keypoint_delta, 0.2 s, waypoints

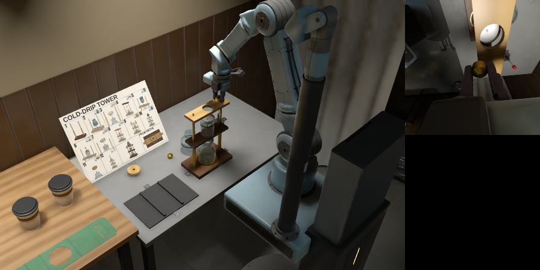R 72 945 1385, 0 100 0, -73 0 68, 24. Base. Camera 1285, 0 63 78, 100 0 0

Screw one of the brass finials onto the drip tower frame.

R512511551488499525513500476 B500499500
